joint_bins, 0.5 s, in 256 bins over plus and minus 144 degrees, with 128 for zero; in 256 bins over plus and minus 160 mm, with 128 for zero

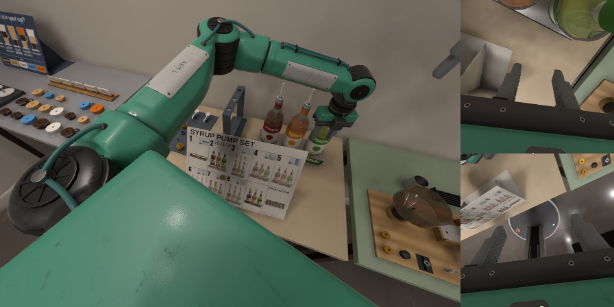R joints 137 33 -103 100 -50 97 -115, 486 -126 569, 0 0 -100, 0 -100 0, 94. L joints 97 14 -104 81 99 -78 96, 634 -1 234, 0 -1 -100, 51 -86 1, 45. Torso joints 630. Base. Head 35 54. Camera 116 41 691, 47 33 -82, 57 -82 0

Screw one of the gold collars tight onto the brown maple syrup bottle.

128 125 128 140 115 114 136 209 129 136 128 137 127 128 132 125 128 128 128 128 128 128
